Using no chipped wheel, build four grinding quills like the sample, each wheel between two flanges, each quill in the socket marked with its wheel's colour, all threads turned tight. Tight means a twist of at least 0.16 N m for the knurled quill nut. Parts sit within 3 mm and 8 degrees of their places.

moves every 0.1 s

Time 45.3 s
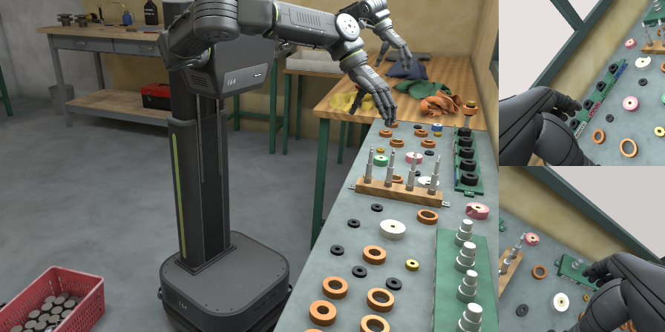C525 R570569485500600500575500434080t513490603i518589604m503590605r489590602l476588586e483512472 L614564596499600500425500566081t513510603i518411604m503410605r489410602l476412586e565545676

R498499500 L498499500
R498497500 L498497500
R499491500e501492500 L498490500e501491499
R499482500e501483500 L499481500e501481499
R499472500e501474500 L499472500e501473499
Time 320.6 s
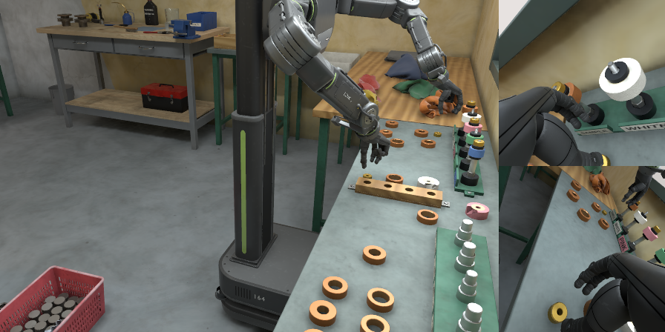C525 R585618525500600500573500568039t512513605i520565606m505565605r492534555l482532550e521528476 L671606604500600500402500480039t513486604i521435606m505435605r492466556l483468550e638526666

L498532523500474500500e501511485
L498530521500475500500e501510484
L499527520500477500500e500512487
L499520515501483500500e500508489
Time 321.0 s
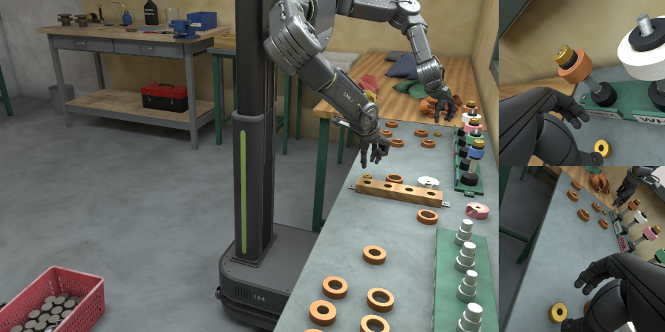C525 R585618525500600500573500568039t512513605i520565606m505565605r492534555l482532550e521528476 L671615610500600499411500454039t513486604i521435606m505435605r492466556l483468550e639529662

hold
hold
hold
hold
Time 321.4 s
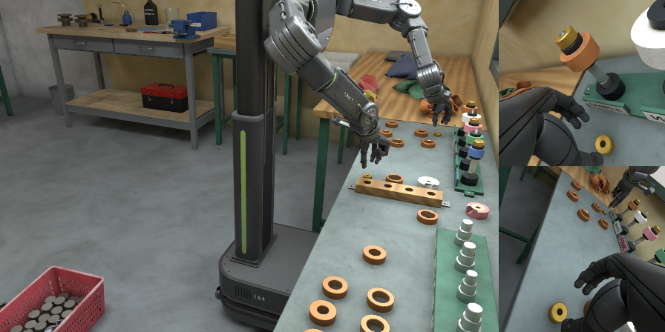C525 R585618525500600500573500568039t512513605i520565606m505565605r492534555l482532550e521528476 L671618612500600500416500446039t513486604i521435606m505435605r492466556l483468550e639530660

hold
hold
hold
R500500501 L500500500
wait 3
L499507502499499500500
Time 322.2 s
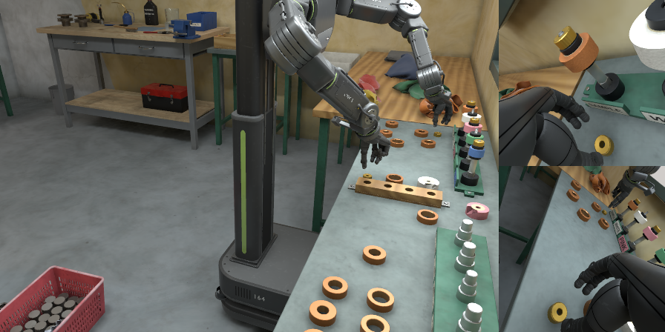C525 R585618525500600500573500568039t512513605i520565606m505565605r492534555l482532550e521528476 L671619612500600500416500446039t513486604i521435606m505435605r492466556l483468550e639530660

L499515503
L499521503
L499523502
L499520501
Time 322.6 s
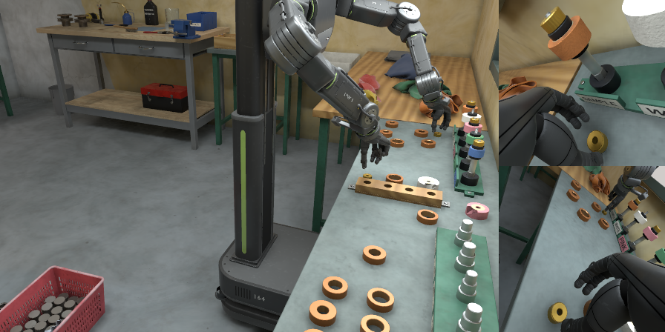C525 R585618525500600500573500568039t512513605i520565606m505565605r492534555l482532550e521528476 L671625613500600500416500446039t513486604i521435606m505435605r492466556l483468550e638534659

L499517501
L499511501
hold
hold
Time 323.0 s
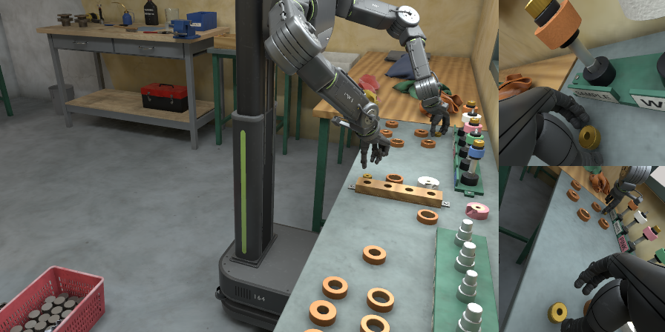C525 R585618525500600500573500568039t512513605i520565606m505565605r492534555l482532550e521528476 L671628613500600500416500446039t513486604i521435606m505435605r492466556l483468550e637537658

hold
hold
Lt500495500i499507499m500505500
Lt500489500i499512499m500511500
Lt500488500m500512500
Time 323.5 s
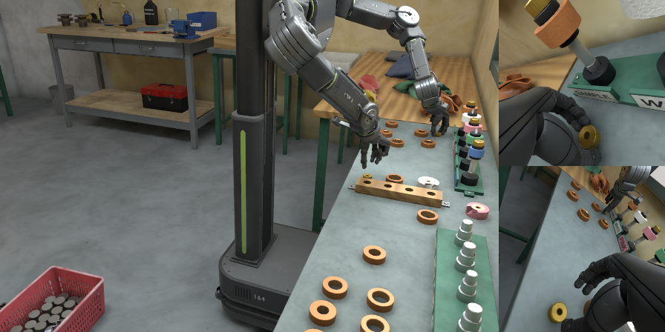C525 R585618525500600500573500568039t512513605i520565606m505565605r492534555l482532550e521528476 L671629613500600500416500446025t513480604i520443605m505442605r492466556l483468550e637537657

Lt500496500i500502500m500501500
Lt500491498i499504499m500502499r500500498l500499499
Lt501486495i499507498m500504497l500500498
L500496501t501487496r500500497
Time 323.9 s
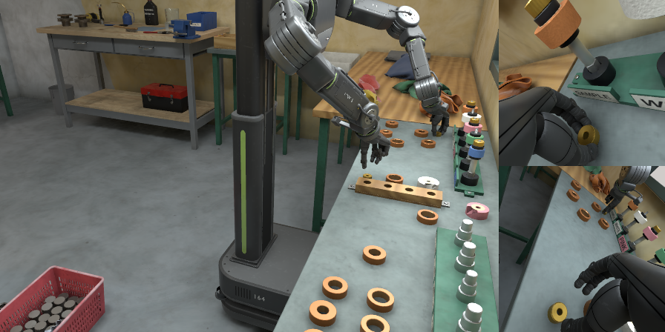C525 R585618525500600500573500568039t512513605i520565606m505565605r492534555l482532550e521528476 L671629613500600500416500446019t513476604i520444605m505444604r492466554l482467549e637537657

L500489501t502487496i499510498m500507498l501500498
L501476498i499510497r500500498l501500498e504485501
L503463492r500500498e506474498
L506450484r500500498l500500498e507464493
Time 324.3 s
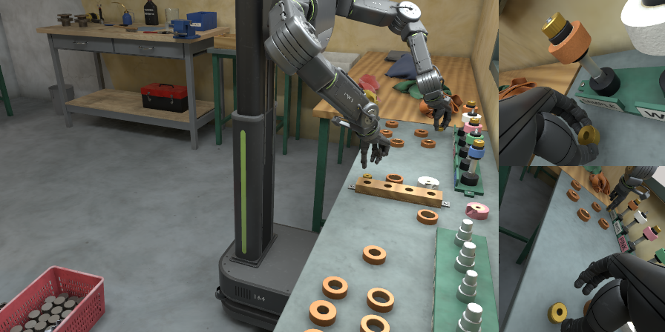C525 R585618525500600499573500568039t512513605i520565606m505565605r492534555l482532550e521528476 L671621612500600499416500446019t513476604i520445605m505445605r492467551l483467547e638533658

L508441477t502485496r500500498l500500498e507454485
L511437469t502484495i498509497r499500498e506450475
L514439463501499500500r499500498l500500498e502450465
L516444457501496500500l500499499e499458453
